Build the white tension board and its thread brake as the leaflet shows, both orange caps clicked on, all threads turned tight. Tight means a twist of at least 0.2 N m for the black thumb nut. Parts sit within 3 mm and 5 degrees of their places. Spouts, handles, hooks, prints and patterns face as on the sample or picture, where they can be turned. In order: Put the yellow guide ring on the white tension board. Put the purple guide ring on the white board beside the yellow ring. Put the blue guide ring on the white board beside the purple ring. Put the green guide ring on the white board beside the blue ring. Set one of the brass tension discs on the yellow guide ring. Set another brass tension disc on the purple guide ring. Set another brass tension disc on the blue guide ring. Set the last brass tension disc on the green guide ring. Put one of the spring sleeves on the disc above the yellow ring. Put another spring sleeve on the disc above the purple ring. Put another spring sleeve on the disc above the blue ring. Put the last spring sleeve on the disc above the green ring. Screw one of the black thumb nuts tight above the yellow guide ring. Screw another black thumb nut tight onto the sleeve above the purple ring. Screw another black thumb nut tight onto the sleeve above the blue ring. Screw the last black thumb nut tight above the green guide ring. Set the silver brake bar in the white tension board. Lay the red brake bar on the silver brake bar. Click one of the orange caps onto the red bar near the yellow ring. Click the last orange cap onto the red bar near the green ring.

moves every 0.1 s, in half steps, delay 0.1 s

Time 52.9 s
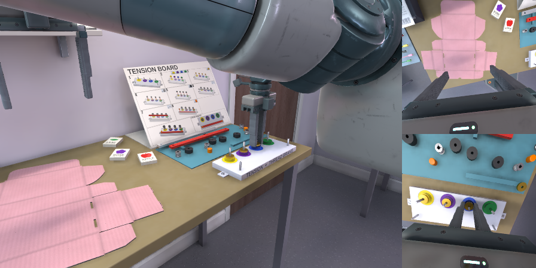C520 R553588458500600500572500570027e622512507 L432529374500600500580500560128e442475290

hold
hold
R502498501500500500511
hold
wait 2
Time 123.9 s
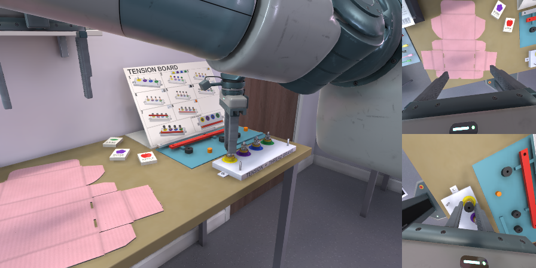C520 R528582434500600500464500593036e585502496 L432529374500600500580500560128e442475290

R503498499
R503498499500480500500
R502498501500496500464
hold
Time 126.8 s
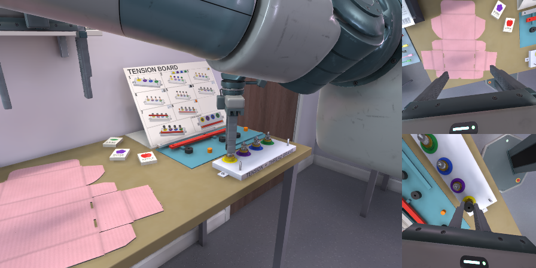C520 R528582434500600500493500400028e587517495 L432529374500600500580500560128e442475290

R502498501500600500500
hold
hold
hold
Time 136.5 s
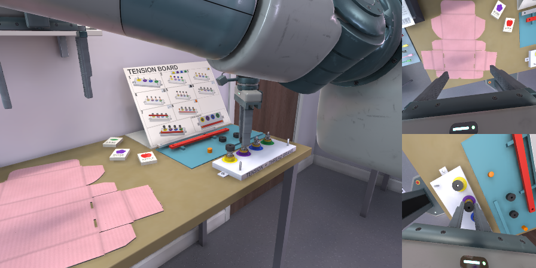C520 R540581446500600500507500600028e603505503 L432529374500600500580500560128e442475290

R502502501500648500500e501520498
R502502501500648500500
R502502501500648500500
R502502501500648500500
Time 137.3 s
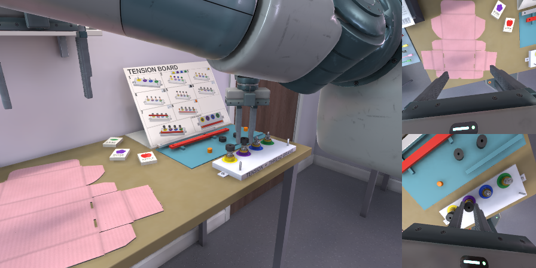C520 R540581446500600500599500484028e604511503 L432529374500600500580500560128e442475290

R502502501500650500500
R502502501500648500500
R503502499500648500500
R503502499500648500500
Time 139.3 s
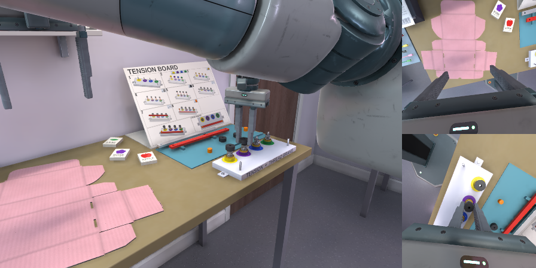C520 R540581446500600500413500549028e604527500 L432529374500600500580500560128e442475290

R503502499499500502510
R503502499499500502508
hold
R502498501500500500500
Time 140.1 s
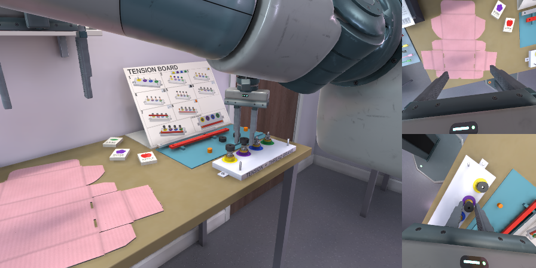C520 R540581446500600500402500521036e605526500 L432529374500600500580500560128e442475290

R503498499500356500500
R503498499500354500500
R504498501500354500500
R502498501500354500500e501470509
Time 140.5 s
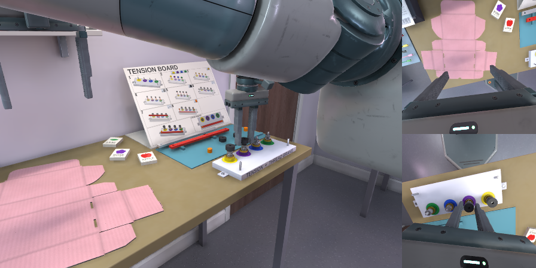C520 R540581446500600500418500442036e604522501 L432529374500600500580500560128e442475290

R503498499500354500500
R503498499500354500500
R503498499500352500500
R503498499500352500500
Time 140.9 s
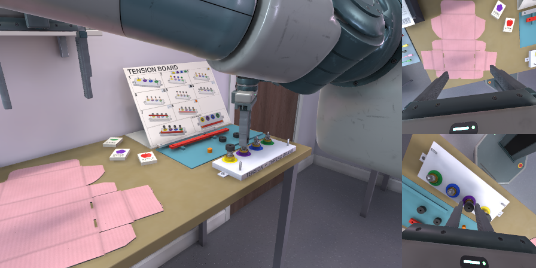C520 R540581446500600500477500403036e604519502 L432529374500600500580500560128e442475290

R502498501499352502500
R503498499500354500500e499476504
R504498501500354500500
R503498499500354500500
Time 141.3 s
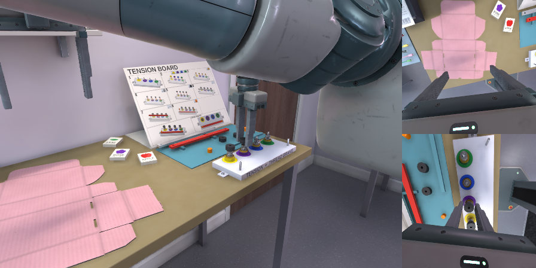C520 R540581446500600501566501424036e604514502 L432529374500600500580500560128e442475290

R503498499500354500500
R503498499500354500500
R502498501500354500500e499472504
R504498501501352498500
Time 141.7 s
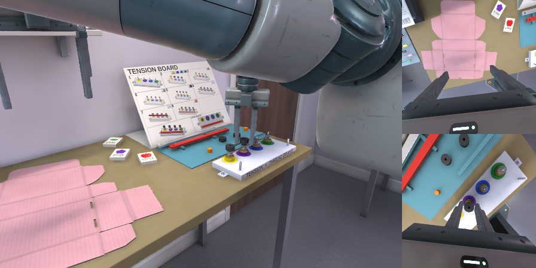C520 R540581446500600500600500498036e604511503 L432529374500600500580500560128e442475290

R503498499501352498500
R503496499500352500500
R503498499500354500500
R502498501500354500500
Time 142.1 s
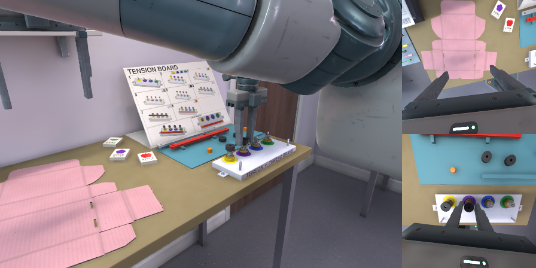C520 R540581446500600500576500565036e603507503 L432529374500600500580500560128e442475290

R502498501500354500500
R503498499500354500500
R503498499500352500500e494480498
R503498499500352500500
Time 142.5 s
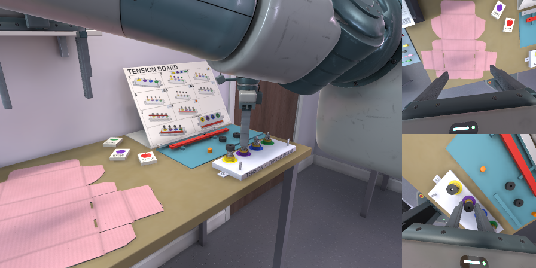C520 R540581446500600500492500600036e603505503 L432529374500600500580500560128e442475290

R503498499500378500500
R503500499500422500500
hold
hold
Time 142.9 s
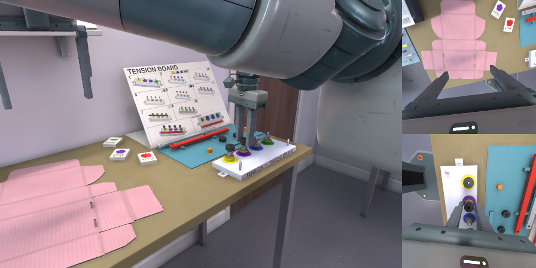C520 R540581446500600500442500581036e602502503 L432529374500600500580500560128e442474290

R503498499500498500464
hold
hold
hold
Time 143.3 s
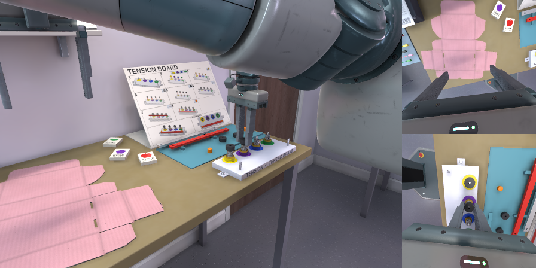C520 R540581446500600500441500581028e602502503 L432529374500600500580500560128e442474290

R502498501500526500500
R502498501500570500500
R502498501500612500500
R502498501500636500500e504514501
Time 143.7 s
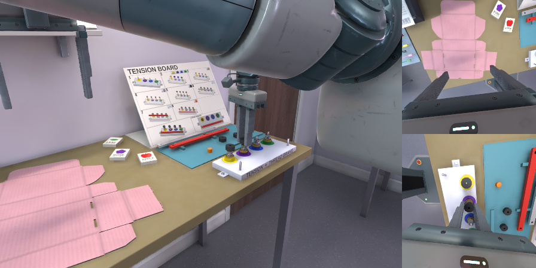C520 R540581446500600500467500595028e603504503 L432529374500600500580500560128e442474290

R503498499500644500500
R503498499500646500500
R503498499500648500500
R503498499500648500500
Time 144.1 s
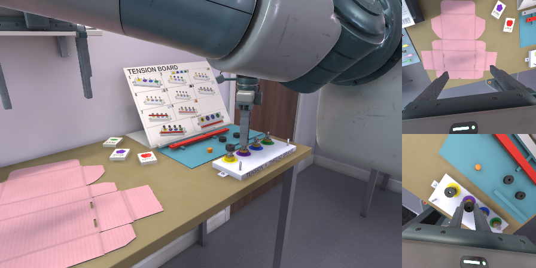C520 R540581446500600500547500588028e603506503 L432529374500600500580500560128e442475290

R503498499500648500500e499516497
R503498499500646500500
R503498499500646500500
R503498499500646500500
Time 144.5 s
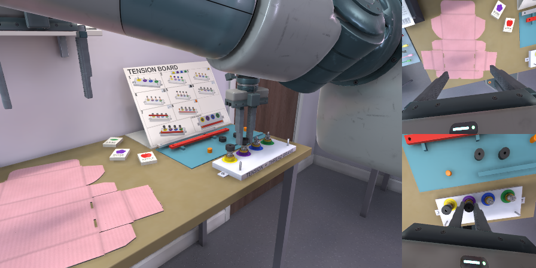C520 R540581446500600500594500534028e603508503 L432529374500600500580500560128e442475290

R503498499500648500500
R503498499500648500500e501518498
R503498499500648500500
R503498499500646500500
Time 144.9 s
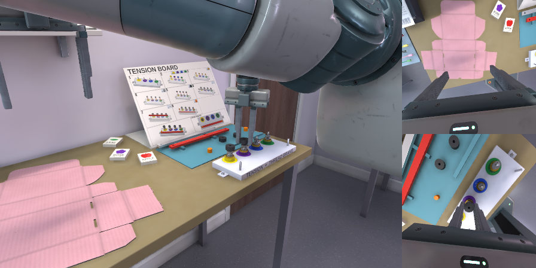C520 R540581446500600500588500453028e604512503 L432529374500600500580500560128e442475290

R503498499500646500500
R503498499500646500500
R503498499500646500500
R503498499500648500500e500522496
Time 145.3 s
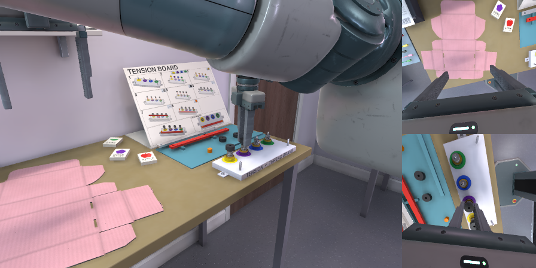C520 R540581446500600500514500401028e604517502 L432529374500600500580500560128e442475290

R502498501499648502500
R502498501499648502500
R502498501499646502500
R502498501499646502500e500522494
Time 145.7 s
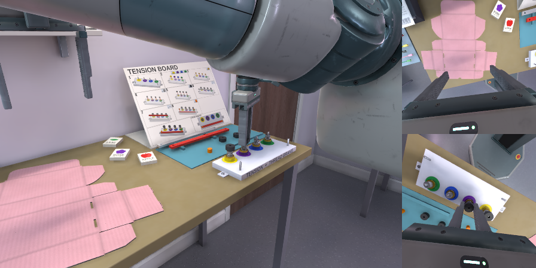C520 R540581446500600500436500423028e604521501 L432529374500600500580500560128e442475290

R502498501499646502500
R502498501499648502500
R502498501499648502500
R502498501500648500500
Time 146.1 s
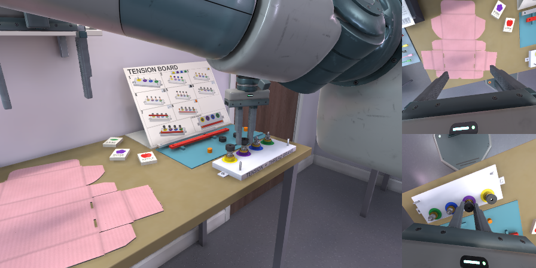C520 R540581446500600500400500496028e605525500 L432529374500600500580500560128e442475290

R502498501502622501500
R502498501502578501500
hold
hold
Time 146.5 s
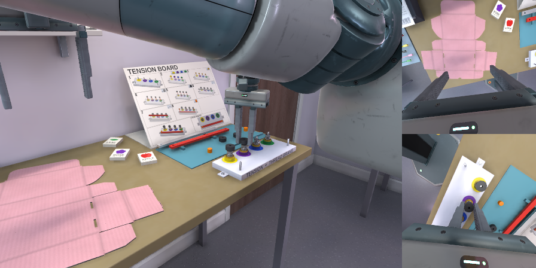C520 R540581446500600500412500548028e605528499 L432529374500600500580500560128e442475290

hold
hold
R504498501502498501510
R504498501502498501508
hold
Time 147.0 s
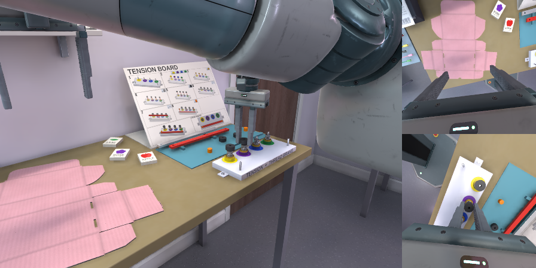C520 R540581446500600500413500549037e605528499 L432529374500600500580500560128e442475290

hold
R501500496500492500500
R501498498500454500500e499488504
R503498499500408500500
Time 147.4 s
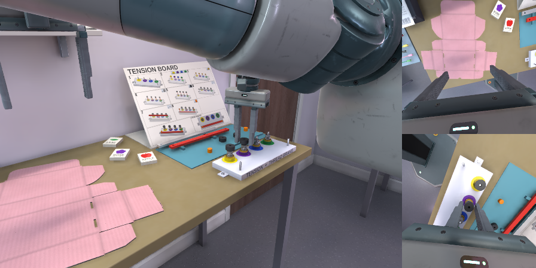C520 R540581446500600501412500548036e605528499 L432529374500600500580500560128e442475290

R503498499500374500500
R503498499500358500500
R503498499500354500500e499468508
R502498501498354499500
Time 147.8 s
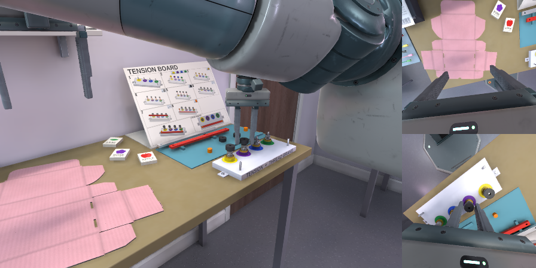C520 R540581446500600501400500491036e604525500 L432529374500600500580500560128e442475290

R504498501500354500500
R502498501498354499500
R503498499500352500500
R503498499500352500500
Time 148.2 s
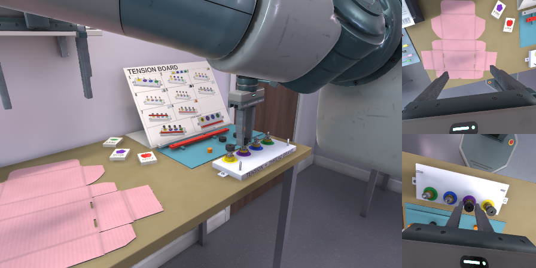C520 R540581446500600500448500414036e604519502 L432529374500600500580500560128e442475290

R503500499500354500500e500472506
R503498499500354500500
R502498501498354499500
R503498499498352499500
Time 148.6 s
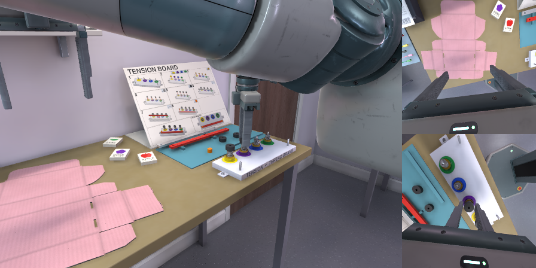C520 R540581446500600501519501402036e604516502 L432529374500600500580500560128e442475290

R502498501498354499500
R504498500500354500500
R503498499500354500500
R503498499499352502500e497476501
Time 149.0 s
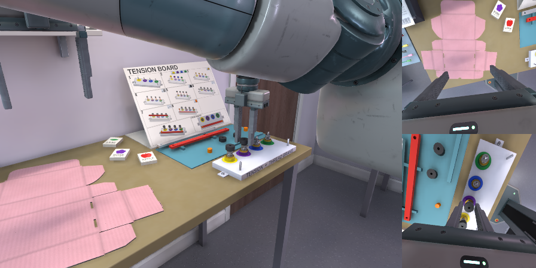C520 R540581446500600500585500448036e604512503 L432529374500600500580500560128e442475290

R503498499500352500500
R502500501500352500500
R502498501500354500500
R502498501500354500500
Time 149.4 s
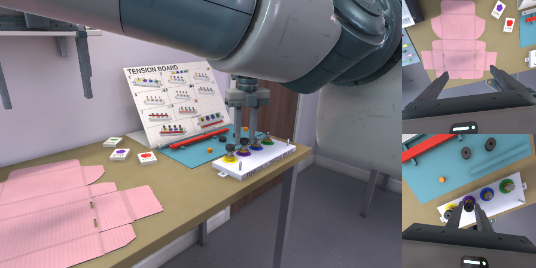C520 R540581446500600500596500529036e603509503 L432529374500600500580500560128e442475290

R503498499500354500500
R503498499500354500500e496478500
R503498499500352500500
R503498499500352500500
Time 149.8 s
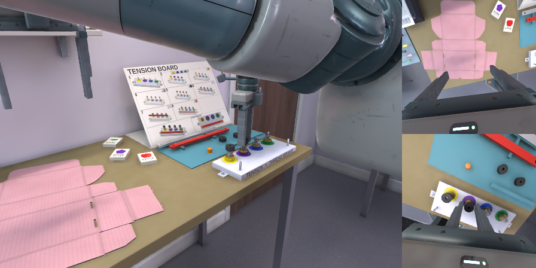C520 R540581446500600500533500594036e603505503 L432529374500600500580500560128e442475290

R503498499500352500500
R504498500500362500500
R502498501500400500500
hold
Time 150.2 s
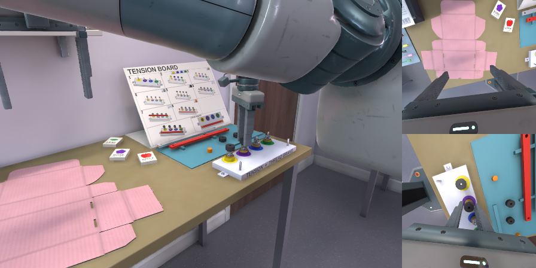C520 R540581446500600500462500593036e603503503 L432529374500600500580500560128e442475290

R503500499500480500500
R503500499500496500464
hold
hold
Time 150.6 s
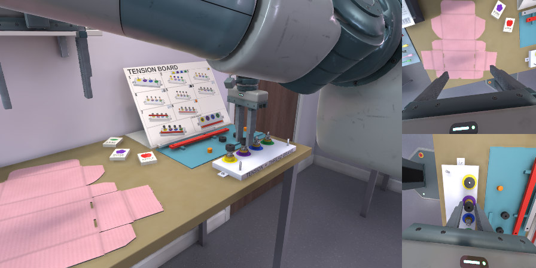C520 R540581446500600500441500581028e602503503 L432529374500600500580500560128e442475290

hold
R503498499500508500500
R503498499502546501500
R503498499502590501500e498506499
R503498499500626500500
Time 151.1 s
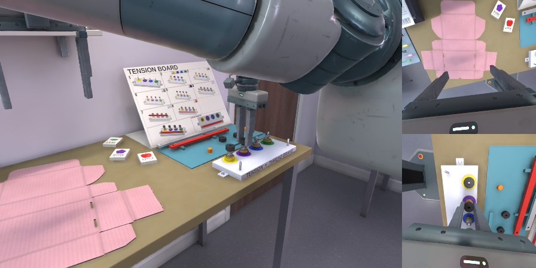C520 R540581446500600500452500587028e602503503 L432529374500600500580500560128e442475290

R503498499499642502500
R502498501499646502500
R502498501500646500500e501518498
R502498501500646500500
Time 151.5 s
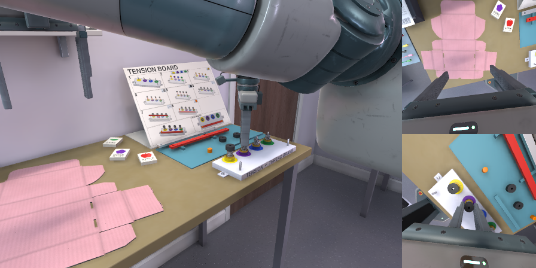C520 R540581446500600500518500598028e603505503 L432529374500600500580500560128e442475290

R502498501500648500500
R502498501502648501500
R502498501500648500500e501516498
R502498501500646500500
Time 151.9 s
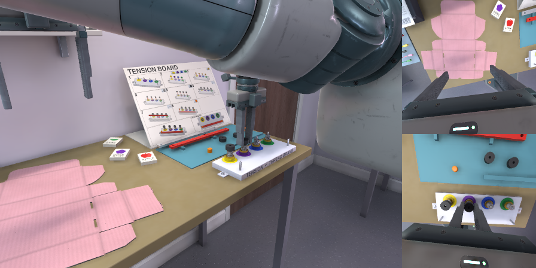C520 R540581446500600500585500553028e603508503 L432529374500600500580500560128e442475290

R502498501500646500500
R502498501500646500500
R502498501500648500500
R502498501500648500500
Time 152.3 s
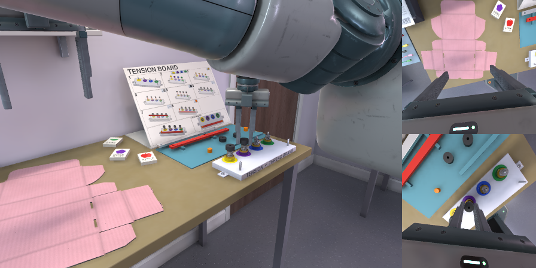C520 R540581446500600500596500473028e604511503 L432529374500600500580500560128e442475290

R502498501500648500500e501516498
R502498501500646500500
R503498499500646500500
R503498499500646500500
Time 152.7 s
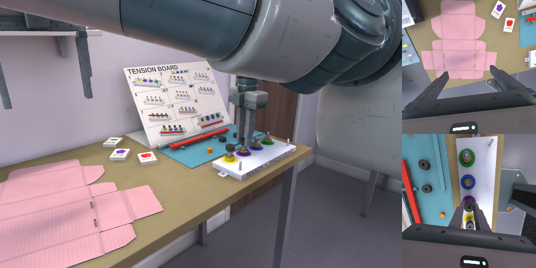C520 R540581446500600500535500406028e604516502 L432529374500600500580500560128e442475290

R503498499500648500500
R503498499500648500500
R503498499500648500500
R503498499500646500500e501522496
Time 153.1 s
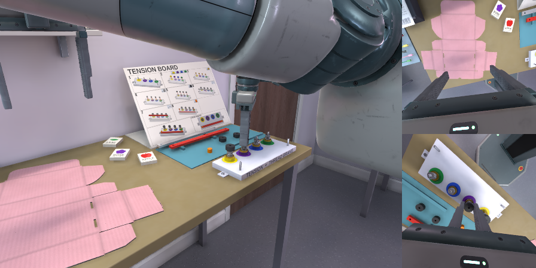C520 R540581446500600500453500412028e604520501 L432529374500600500580500560128e442475290

R503498499500646500500
R503498499500646500500
R503498499499648502500
R503498499499648502500
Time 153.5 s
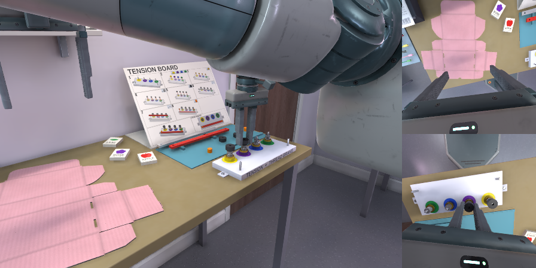C520 R540581446500600500406500465028e604523501 L432529374500600500580500560128e442475290

R503498499499640502500
R503498499499600502500e501514496
hold
R503498499500520500500
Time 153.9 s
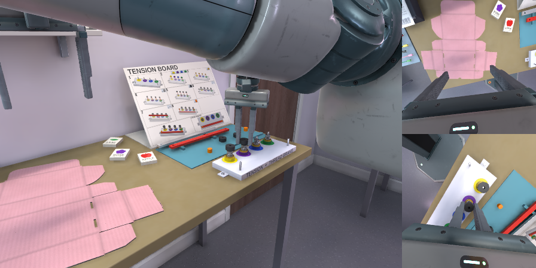C520 R540581446500600500411500545028e605527500 L432529374500600500580500560128e442475290

hold
hold
hold
R503498499500500500510
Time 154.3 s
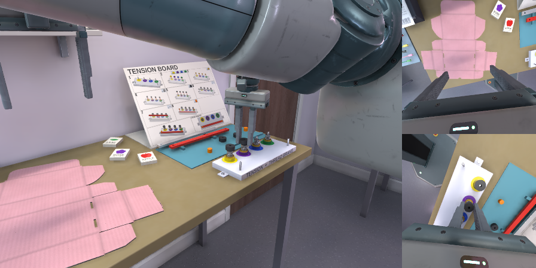C520 R540581446500600500413500549028e604527500 L432529374500600500580500560128e442475290

R503498499500500500508
hold
hold
R502500501499474502500
R502500501499430502500
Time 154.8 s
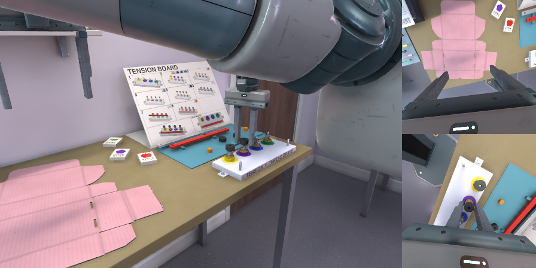C520 R540581446500600500413500549036e604527500 L432529374500600500580500560128e442475290

R502498501500388500500
R503498499500364500500
R503498499500356500500
R503498499500354500500
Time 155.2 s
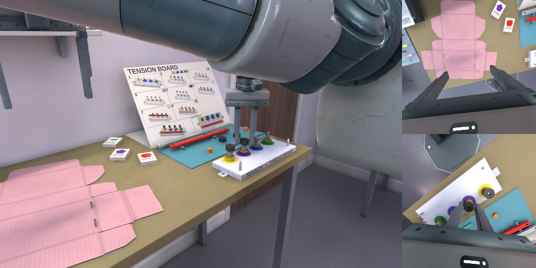C520 R540582446500600500402500481036e604524501 L432529374500600500580500560128e442475290

R504498501500354500500
R502498501500354500500e498472506
R504498500500352500500
R503498499500352500500
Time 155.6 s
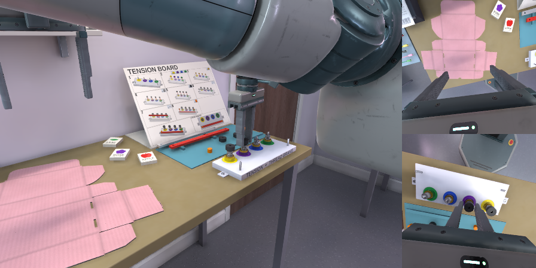C520 R540582446501600500440501420036e604521501 L432529374500600500580500560128e442475290

R503498499499352502500
R503500499500354500500e502474507
R502498501500354500500
R502498501500354500500
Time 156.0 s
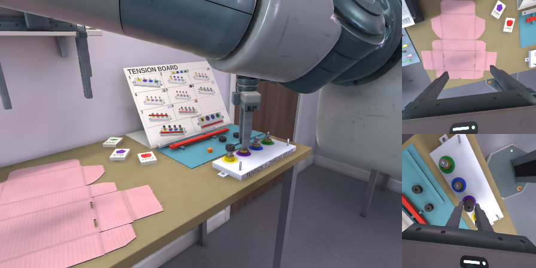C520 R540582446500600501529501404036e604515502 L432529374500600500580500560128e442475290

R503498499500354500500
R503498499500354500500
R503498499500352500500
R502498501500352500500
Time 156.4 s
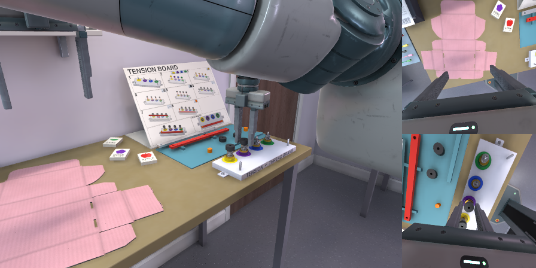C520 R540582446500600500590500457036e604512503 L432529374500600500580500560128e442475290

R502498501500352500500e496476500
R504500500501354498500
R503498499500354500500
R503498499500354500500
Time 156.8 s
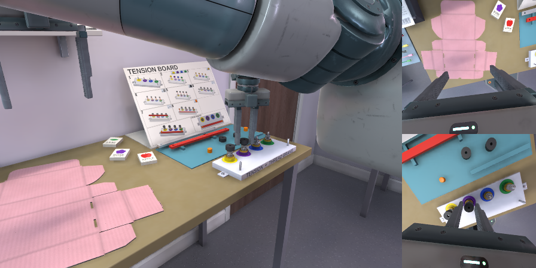C520 R540582446500600500592500539036e603508503 L432529374500600500580500560128e442475290

R503498499500354500500
R503498499500354500500
R502498501500352500500e496476500
R502498501500352500500
